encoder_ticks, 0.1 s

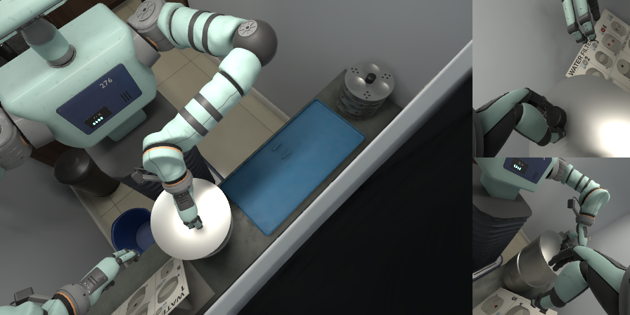R joints 85 77 -74 99 159 -85 -40, 422 -216 380, 0 0 -100, -17 99 0, 56, tips 12 5 105, 18 74 105, 3 74 105. L joints 102 40 -86 113 87 -80 106, 428 -28 338, -1 -1 -100, -94 34 1, 19, tips 12 -21 104, 18 -55 105, 3 -51 103. Torso joints 371. Base. Camera 611 15 989, -31 20 -93, 68 73 -7
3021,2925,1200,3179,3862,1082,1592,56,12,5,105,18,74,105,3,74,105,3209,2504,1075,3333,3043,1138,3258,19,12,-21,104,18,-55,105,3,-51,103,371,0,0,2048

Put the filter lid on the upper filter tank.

3021,2924,1200,3178,3862,1082,1592,56,12,5,105,18,75,105,3,74,105,3213,2508,1077,3333,3044,1136,3256,4,14,-41,98,17,-41,100,3,-49,103,371,0,0,2048
